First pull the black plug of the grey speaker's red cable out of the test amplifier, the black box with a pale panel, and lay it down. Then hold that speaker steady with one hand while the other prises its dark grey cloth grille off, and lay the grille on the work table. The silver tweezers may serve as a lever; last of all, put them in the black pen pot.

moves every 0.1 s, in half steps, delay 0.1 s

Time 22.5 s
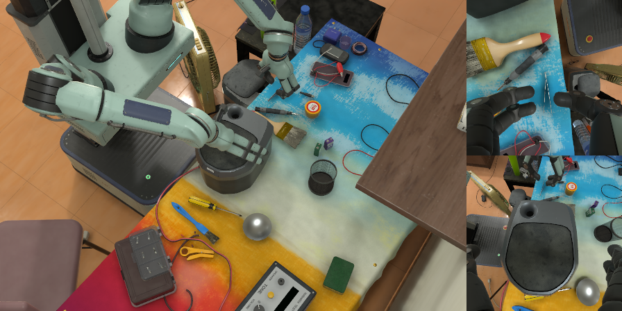C562 R476864455525589538585500447152t500381656i515619660m485618660e378768435 L516901525500600500432500573030t500527658i515475660m485475660e461764545

R498502501t500502502i500498501m500498501 L500502500t500497500i500502500m500502500
R498512504m500498501 L500518503t500498500i500501500m500501500
R496526508500502500500t500508506i500493504m500494504 L498534504t500493497i500505498m500505498
R496540511t500501500i500499501m500499500 L498548504t500499500i500501500m500501500
R494548512t500499500 L500552503i500501500m500501500
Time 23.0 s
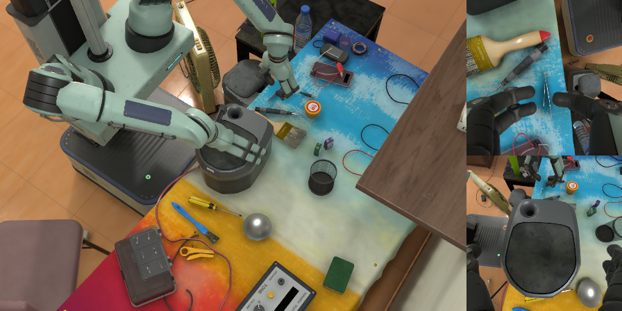C562 R476868457525589538584500446152t500386660i515614662m485615663e378768434 L515905526500600500432500573023t500523657i515477659m485477659e464767543

R496548508m500502498 L500544503t500492496i500508497m500508497
R498542504t500498499i500501499 L500530503t500501501i500501501m500501501
R500530500 L500514500t500498500i500502500m500502500
R500524500 Lt500503503i500498502m500498502
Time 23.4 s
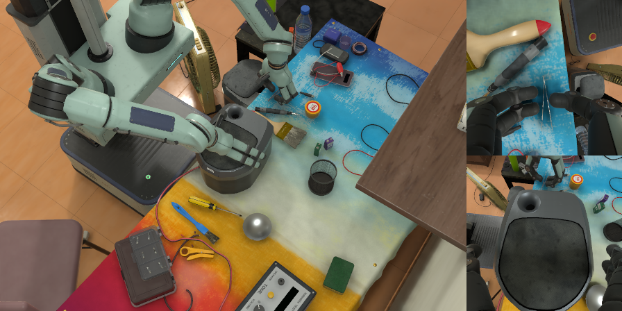C562 R475877458525589538584500446152t500383659i515616662m485615662e381771432 L515914526500600500432500573017t500520657i515481659m485481659e468770542

R500514500
hold
hold
hold
L500502500
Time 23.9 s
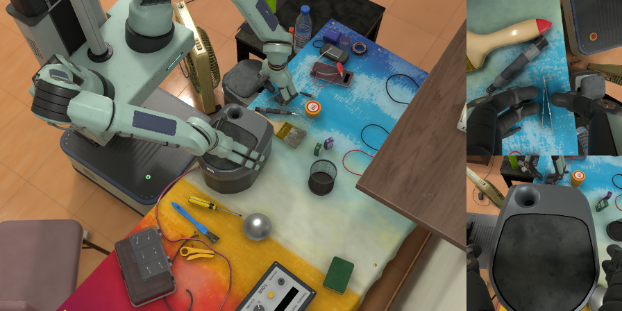C562 R475879458525589538584500446152t500383658i515616661m485615662e382772432 L515914526500600500432500573020t500522659i515480660m485480660e468770542

L500504500
L500506500
L500506500
L500506500
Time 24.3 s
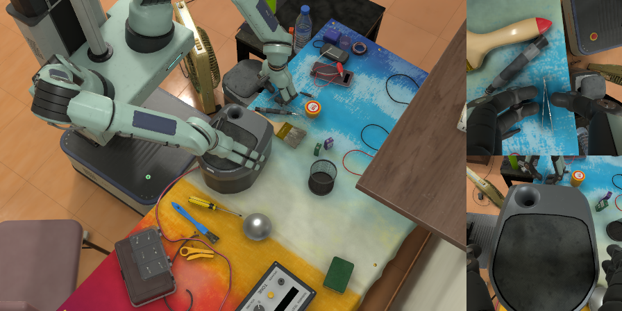C562 R475879458525589538584500446152t500383658i515616661m485615662e382772432 L515915526500600500431500573020t500522659i515480660m485480660e468771541

L500506500
L500500500m500499500
hold
hold
Li500499500
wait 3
L500502500
hold
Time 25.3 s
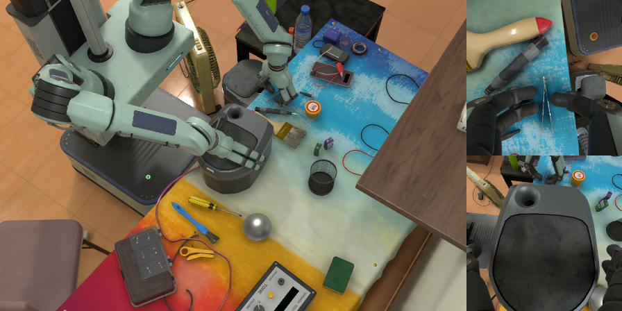C562 R475879458525589538584500446152t500383659i515616662m485615662e382772432 L515915526500600500432500573020t500521658i515480660m485480660e469771541

hold
Rt500503503i500496502m500496502 Lt500497500i500503500m500503500
Rt500507506i500492505m500492505 Lt500495500i500505500m500505500
Rt500510508i500490507m500490507
Rt500511509i500489508m500489508 Lt500496500i500504500m500505500
Rt500511509i500489508m500501499 Li500504500m500505500
Rt500499499i500488508 Lt500497500i500504500
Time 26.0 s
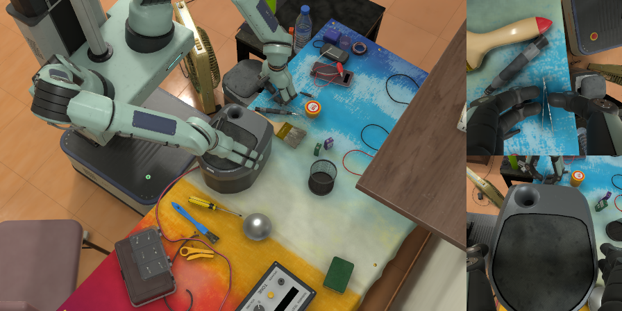C562 R475879458525589538584499446152t500392666i515605669m485609666e381772432 L515915526500600500432500573010t500517658i515484660m485485660e469771541

Ri500488507 Lt500497500i500504500m500505500
Rt500507504i500497501m500492505 Lt500497500i500504500m500505500
Rt500512507m500491506 Lt500502500i500504500m500500501
Lt500499499i500501499m500500499
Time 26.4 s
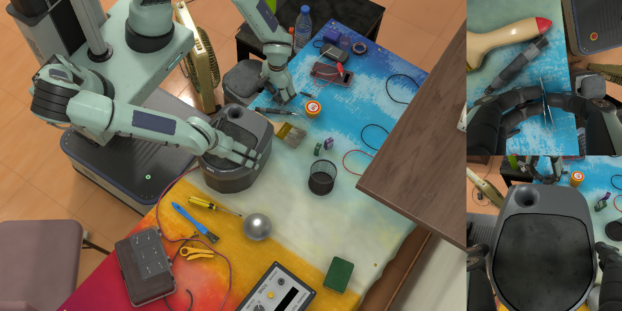C562 R475879458525589538584499446152t500392667i515602672m485609665e381772432 L515915526500600500432500573003t500514658i515488660m485490660e469771541

Ri500497501m500494504 Lt500496497i500502498m500502498
Rt500509505m500493504 Lt500493496i500503498m500504497
Lt500494497m500504498
Lt500495498i500504498m500505498
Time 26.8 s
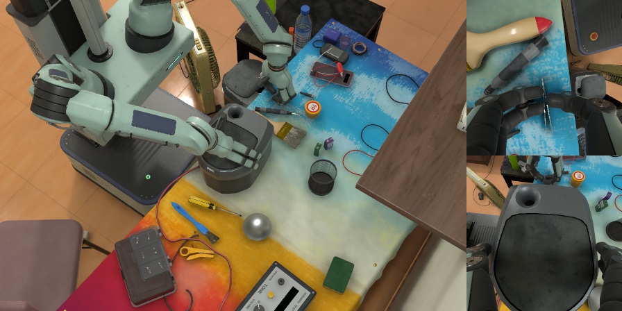C562 R475879458525589538584500446152t500394668i515602671m485610665e381772432 L515915526500600500432500573000t500512656i515490659m485490659e469771541

Lt500496499i500504499m500504499
Lm500504499
Lt500496499i500504499m500504499
L500498500t500493497i500506497m500506497
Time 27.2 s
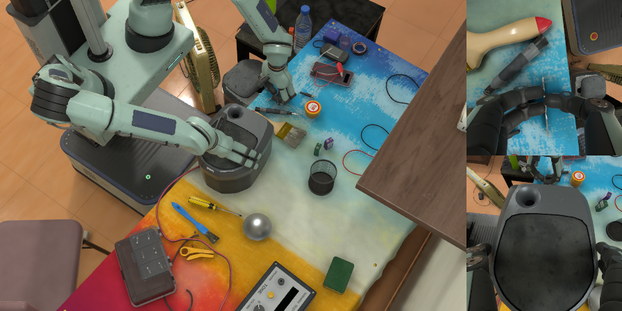C562 R475879458525589538584500446152t500394668i515602671m485610665e381772432 L515915526500600500432500573000t500511657i515491659m485491659e469771541

L500486500498500501500t500486491i500512493m500512493
L501468502495500504500t500479485i500519488m500519488
L501450502489500511500
L504436502483500521500t500478484i500519488m500520487
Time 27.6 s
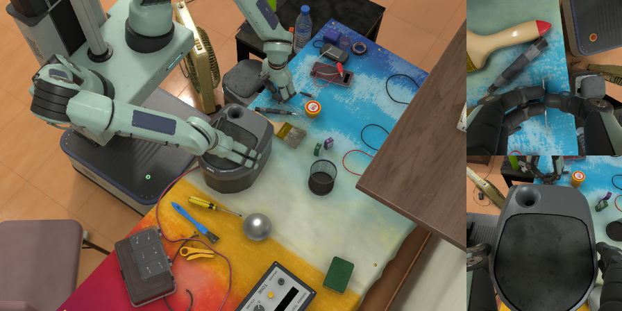C562 R475879458525589538584500446152t500394668i515602671m485610666e381772432 L515911526499600498432501573000t500510657i515492659m485492659e469768547

L505428504477500526500
L502424503474500528500i500520487
L502422499472500529500m500521486
L498424491473498531500
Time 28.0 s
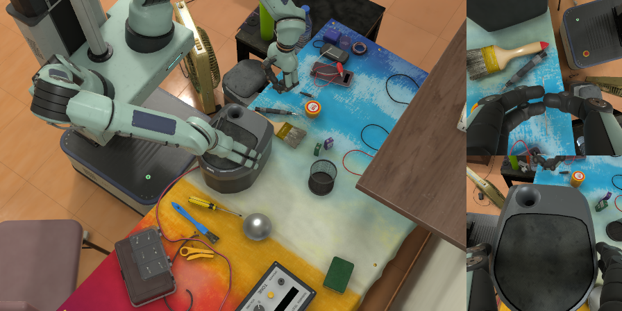C562 R475879458525589538584500446152t500394668i515602671m485610666e381772432 L515895526481596481431501573000t500510657i515492659m485492659e473763565

L491426482472498529500e517500548
L482430473469496529500e512500539
L474436460469494529500
L468442449471492528500
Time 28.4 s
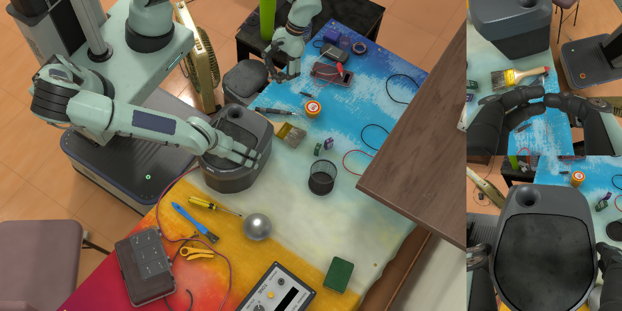C562 R475879458525589538584500446152t500394668i515602671m485610666e381772432 L512878520462583460429502571000t500510657i515492659m485492660e475763574

L462444441470492526500
L457444437470490526500
L456446436470490526500
Ri500496502m500494503 L456448436470490526500
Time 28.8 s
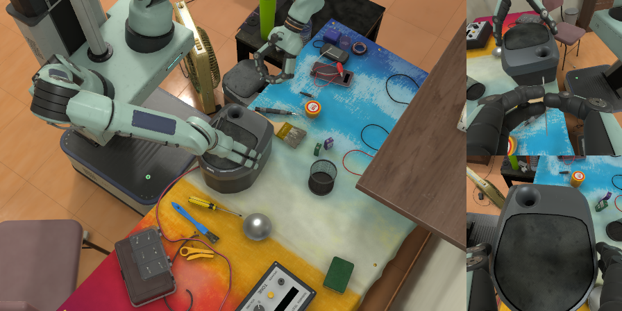C562 R475879458525589538584500446152t500394668i515602671m485610666e381772432 L504867509453567443425503566000t500510657i515492659m485492660e476763578

L457448435470490526500
L457448435470490526500
L457446435470490526500
L456450436470490526500e505506491
